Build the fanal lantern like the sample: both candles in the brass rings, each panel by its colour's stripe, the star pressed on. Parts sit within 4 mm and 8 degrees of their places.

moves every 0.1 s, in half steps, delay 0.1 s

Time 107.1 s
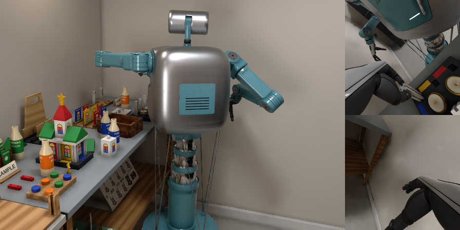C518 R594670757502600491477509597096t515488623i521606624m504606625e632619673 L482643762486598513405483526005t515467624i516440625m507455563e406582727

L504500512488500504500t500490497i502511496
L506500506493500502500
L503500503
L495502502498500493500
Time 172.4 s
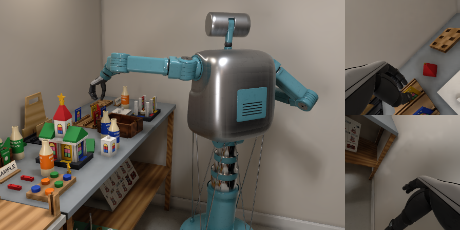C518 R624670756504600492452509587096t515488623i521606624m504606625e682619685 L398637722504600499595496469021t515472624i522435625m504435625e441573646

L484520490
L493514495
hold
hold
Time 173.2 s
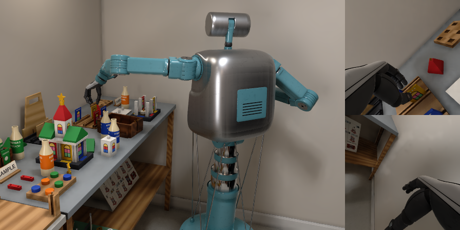C518 R624670756504600492452509587096t515488623i521606624m504606625e682619685 L393643719503600499595496469021t515472624i522435625m504435625e441575645

L500536500
L500530500e501502509
L500520500
hold
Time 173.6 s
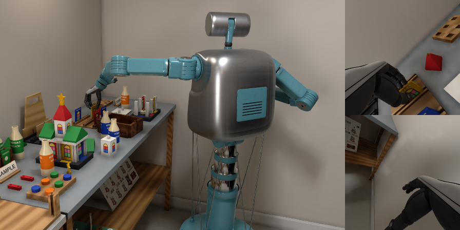C518 R624670756504600492452509587096t515488623i521606624m504606625e682619685 L393649719503600499595496469021t515472624i522435625m504435625e441576647

L500504500
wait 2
Lt500497500i500502500m500503500
Lt500495500i500504500m500505500
Lm500505500
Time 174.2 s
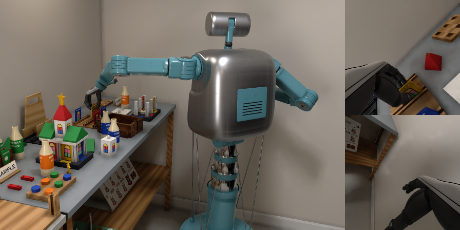C518 R624670756504600492452509587096t515488623i521606624m504606625e682619685 L393650719503600499595496469019t515470624i522436625m504436625e441577647

Lt500496500i500504500m500505500
Lt500496500i500505500m500505500
Lm500505500
Lt500496500i500505500m500505500
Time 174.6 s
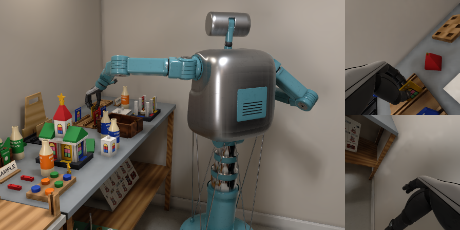C518 R624670756504600492452509587096t515488623i521606624m504606625e682619685 L393650719503600499595496469008t516465624i522442625m504443625e441577647

Lt500496500i500505500m500505500
Lt500496500i500505500m500505500
Lt499500500i499503500m500501500
Lt500496499i499502499m500501499
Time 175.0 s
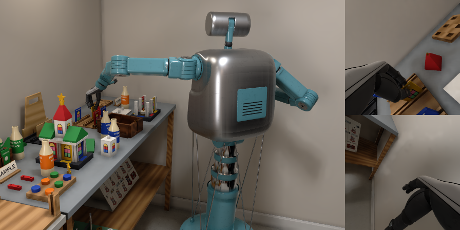C518 R624670756504600492452509587096t515488623i521606624m504606625e682619685 L393650719503600499595496469001t516463625i522446626m504447626e441577647

Lt501491497i499504498m500502498
L500500500t501488496m500503498
L500494500t501490496i500505498
L500488500t501489497i500506498m500505498
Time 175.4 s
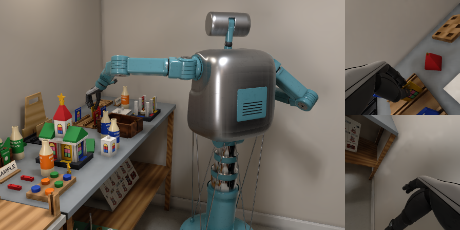C518 R624670756504600492452509587096t515488623i521606624m504606625e682619685 L393650719503600499595496469000t515461624i521447625m504447626e441577647

L500478500t501490497
L500472500
L500472500
L499478502
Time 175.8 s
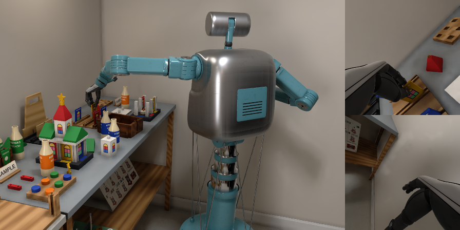C518 R624670756504600492452509587096t515488623i521606624m504606625e682619685 L393646719503600499595496469000t516461624i521447625m504447625e441575646

hold
L500498500
hold
hold
L500488500
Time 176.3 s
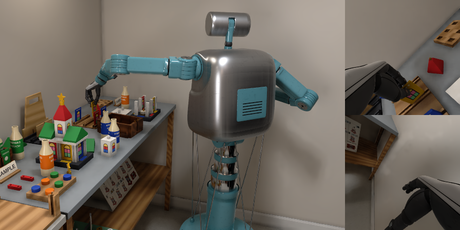C518 R624670756504600492452509587096t515488623i521606624m504606625e682619685 L393643719503600499595496469000t516461624i521447625m504447625e441575646

L502474501
L509450503
L519430507502500501500
L535422515
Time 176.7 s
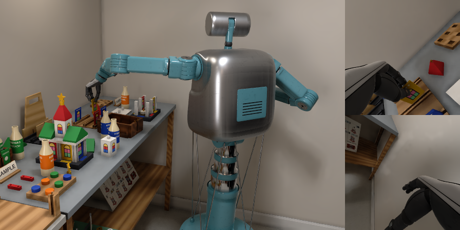C518 R623670756504600492452509587096t515488623i521606624m504606625e682619685 L394637719503600499595496469000t516461624i521447625m504447625e441573644

L553426523504502501500
L572442530504502501500e501476498
L583458534504502501500e502478507
L591472537504502501500e501484515
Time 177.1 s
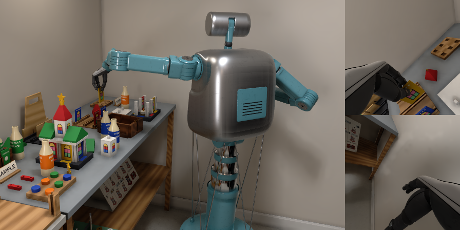C518 R624670756504600492452509587096t515488623i521606624m504606625e682619685 L405622724502600502595499469000t516461624i521447625m504447625e441569643

L594484540506500500500e502488524
L595494538506500500500e502490530
L595498538504502501500e503490539
L595502538504502501500e505492544
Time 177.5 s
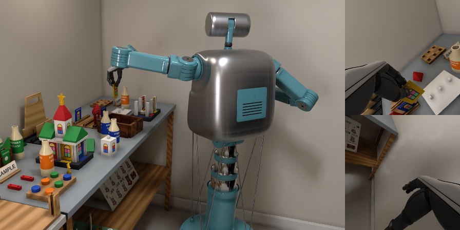C518 R624670756504600492452509587096t515488623i521606624m504606625e682619685 L424618732501600506595501468000t516461624i521447625m504447625e442566647

L592504539504502499500e507492551
L583506534504500499500t500490496i499507497e509492552
L572508530
L555510524
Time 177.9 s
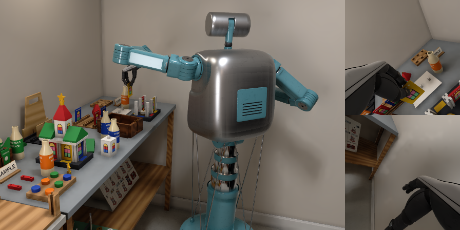C518 R624670756504600492452509587096t515488623i521606624m504606625e682619685 L444619740500600509594503467000t516461624i521447625m504447625e443564658

L541510517
L526512511
L515512505
hold
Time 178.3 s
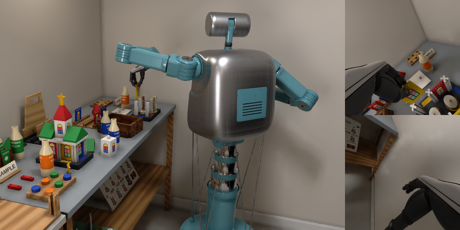C518 R624670756504600492452509587096t515488623i521606624m504606625e682619685 L453621744500600510594503467000t515462624i521447625m504448625e445564665

hold
L500500500
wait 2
L499502502499500502500
L499504502499498504500
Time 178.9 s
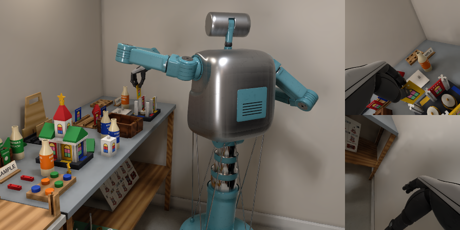C518 R624670756504600492452509587096t515488623i521606624m504606625e682619685 L454622744500600510594503467000t515462624i521447625m504448625e445564666

L499508502499498504500
L500508500
L500508500
L499508497
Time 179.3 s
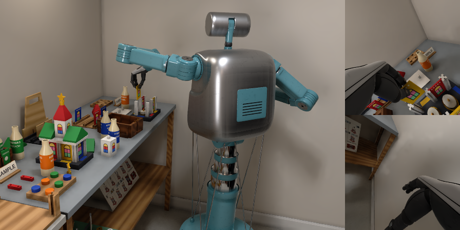C518 R624670756504600492452509587096t515488623i521606624m504606625e682619685 L454623744498600509595505468000t515462624i521447625m504448625e445565667

L499506497
L499502496
L500504500496500501500
L502506505492500504500
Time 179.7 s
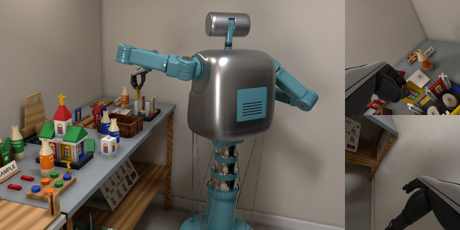C518 R624670756504600492452509587096t515488623i521606624m504606625e682619685 L454624744498600509595505468000t515462624i521447625m504448625e445566667

L503508510490500503500
L503508510490500503500
L502504507493500502500
L502502505496500501500
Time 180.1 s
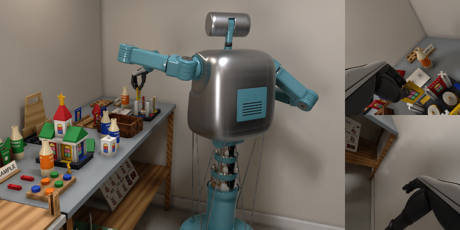C518 R624670756504600492452509587096t515488623i521606624m504606625e682619685 L454626745496600502595504468000t515462624i521447625m504448625e447565672

hold
hold
hold
L500508500
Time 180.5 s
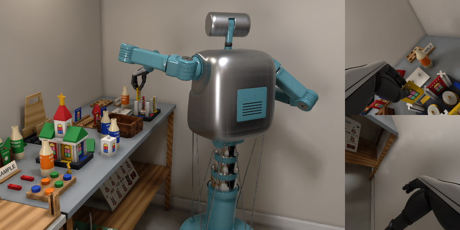C518 R624670756504600492452509587096t515488623i521606624m504606625e682619685 L454626745496600500595504468000t515462624i521447625m504448625e447565673

L498518499t499490497i500506498e501500503
L498530499
L500536500
L501542498
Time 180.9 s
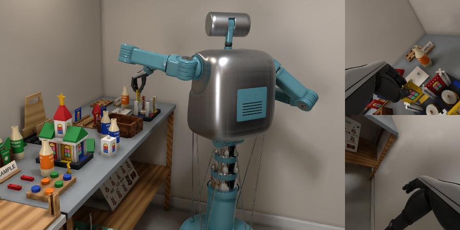C518 R624670756504600492452509587096t515488623i521606624m504606625e682619685 L454631745496600500595504468000t515462624i522447625m504447625e447566673

L500544500502500501500
L500544500
L501542498
L500532500
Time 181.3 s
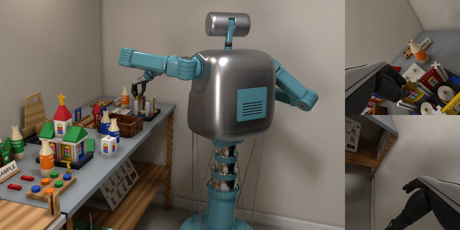C518 R624670756504600492452509587096t515488623i521606624m504606625e682619685 L454640745496600501595505468000t515462624i522447625m504447625e447571674

L500524500
L500516500
L501512498
L500506500
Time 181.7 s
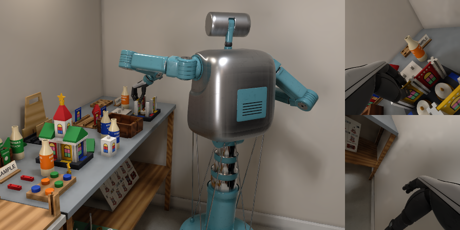C518 R624670756504600492452509587096t515488623i521606624m504606625e682619685 L454645745496600501595505468000t515462624i522447625m504447625e448574675

hold
hold
hold
L500500500t500495498i499503499m500502499
Lt499500500i500501500m500501500
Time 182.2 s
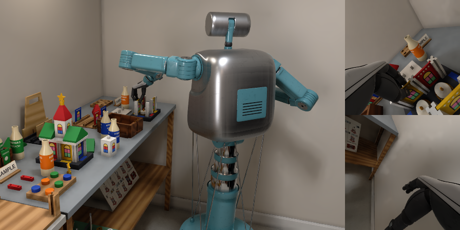C518 R624670756504600492452509587096t515488623i521606624m504606625e682619685 L454645745496600501595505468000t515462624i522447625m504447625e448574675

Lt500501500i500499500m500499500
Lt500501500i500498500m500498500
Lt500502500i500497500m500497500
Lt500503500i500497500m500497500
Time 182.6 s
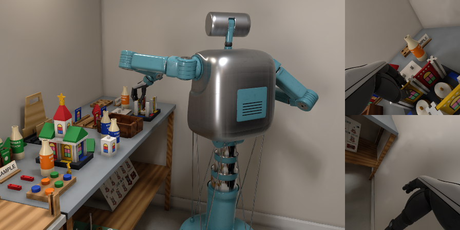C518 R624670756504600492452509587096t515488623i521606624m504606625e682619685 L454645745496600501595505468003t515464624i522445626m503446626e448574675

Lt500508500i500491500m500490500
Li500491500m500490500
hold
Lm501497500
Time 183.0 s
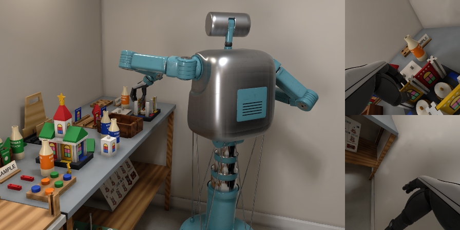C518 R624670756504600492452509587096t515488623i521606624m504606625e682619685 L454645745496600501595505468019t515471624i522437625m503436626e448574675

hold
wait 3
L500492500
L500482500e500484500
L492468493
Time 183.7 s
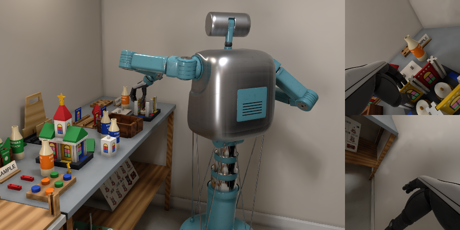C518 R624670756504600492452509587096t515488623i521606624m504606625e682619685 L454644745496600501595505468022t515472624i522435626m504435626e448573675

L480456480
L459454460
L440466442499500497500
L429480432499500496500
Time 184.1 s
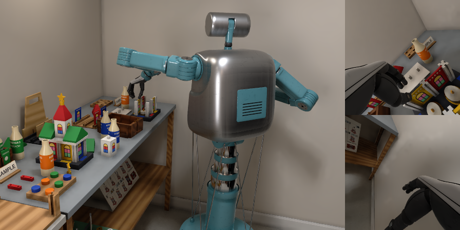C518 R624670756504600492452509587096t515488623i521606624m504606625e682619685 L448636739496600501595505468022t515472624i522435626m504435626e444569663

L424490428498500495500e484496403
L424494428498498495500
L426498429
L424502428499500497500
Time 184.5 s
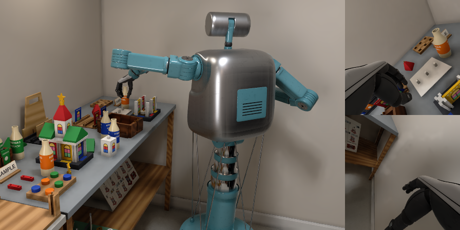C518 R624670756504600492452509587096t515488623i521606624m504606625e682619685 L432633724499600500595501469022t515472624i522435626m504435626e441570643

L424502428499500496500
L424504428499498496500
L424508428499498497500
L429512432499500497500
